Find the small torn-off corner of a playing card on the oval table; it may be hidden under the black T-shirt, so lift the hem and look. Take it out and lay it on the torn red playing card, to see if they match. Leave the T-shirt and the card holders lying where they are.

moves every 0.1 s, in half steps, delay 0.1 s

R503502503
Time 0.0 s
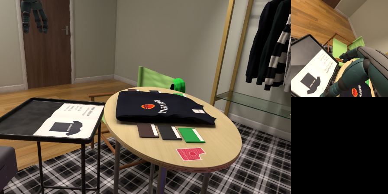C518 R417508418501600500498500600081t513490603i518589604m503590605e405470319

R512504513503508500500t500506501i500494501m500494500
R527510527508522500500t500511501i500489501m500488500
R538514539514534499500t500511501i500488501m500488500
R545516543515538498500t500512500i500489500m500488500
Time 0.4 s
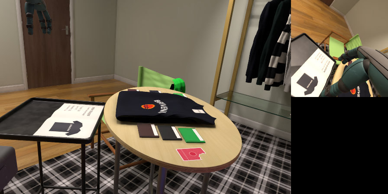C518 R419508421501600504507496600071t513497605i518581606m503582605e405470320

R544518544515538498500t500511500i500489500m500488500
R544520544514538496500t500512500i500489500m500488500
R544522544515538495500t500505500i500498500m500498500
R544522544514538494500t501514498i500493499m500496499
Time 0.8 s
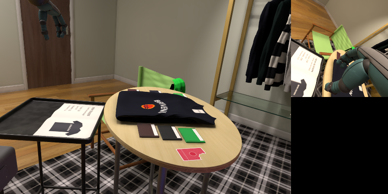C518 R428512431506599514535485593044t513511605i518567606m503567605e403469325

R544524544514538494500t500503500i500497500m500497500
R544524544515538492500t500506499i500494499m500496499
R544528544515538492500t501514497i500488498m500492499
R544530544514538491500t500498500i500501500m500499500
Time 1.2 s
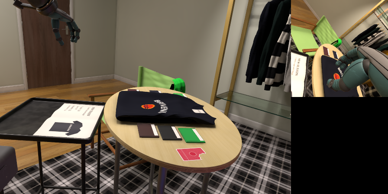C518 R436516438514597519553476581034t513517604i518563605m503565605e403469331

R542532546512538489500m500501501
R542532546512538489500
R544536547512538487500
R544538547512538487500
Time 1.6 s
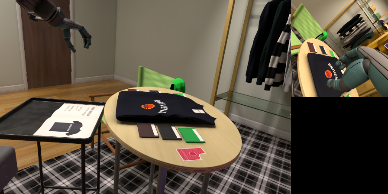C518 R445522447526594522571466561037t513515604i518564605m503564605e410470345

R545542548510538485500
R547546547510538485500
R547552547509538484500
R547558547509538484500
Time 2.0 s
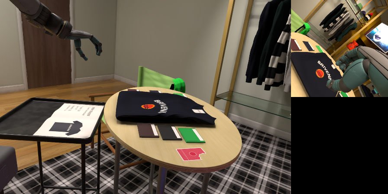C518 R454530455540590519580455539038t513515604i518565605m503565605e419476361

R549566547508536483500
R551574545505534483500
R551580542505532483500
R549586538503528484500
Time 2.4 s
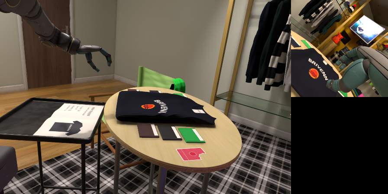C518 R462541462552585513582447521038t513514604i518565605m503565605e422486375

R546590533502522486500
R543592527501516487500
R539594519502510489500e505566534
R533594514502504491500e507558525
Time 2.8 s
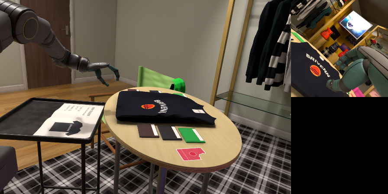C518 R470557467561579506579439508038t513514604i518565605m503565605e423504389

R527588508501500493500e505546518
R519576506e501534514
R512552505e500516506
R507528504500500500500
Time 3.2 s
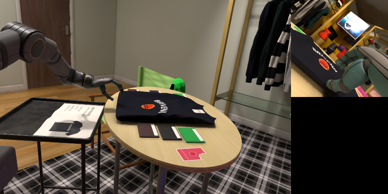C518 R475573468564576506576436507038t513514604i518565605m503565605e424518394

hold
hold
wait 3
R503506508
hold
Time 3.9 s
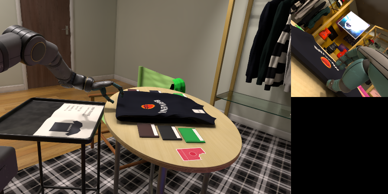C518 R475574468564576506576436507038t513514604i518565605m503565605e424518394

R503508508
hold
hold
hold
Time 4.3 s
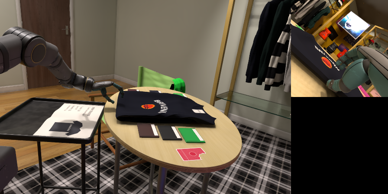C518 R476575469564576506576436507038t513514604i518565605m503565605e424519394

hold
R500508503
R499512501
R499516501
R500518503
R500518506
